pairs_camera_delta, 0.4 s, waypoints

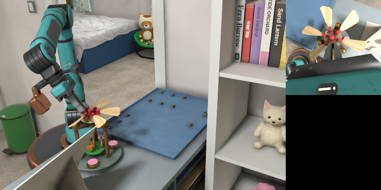R -223 46 1116, 55 76 35, 2 41 -91, 7. Camera 1494, -6 -91 -42

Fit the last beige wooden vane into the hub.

position x=+1 y=+6 z=+3 rotation rx=+0.1 ry=+0.0 rz=+0.0 grip=+15
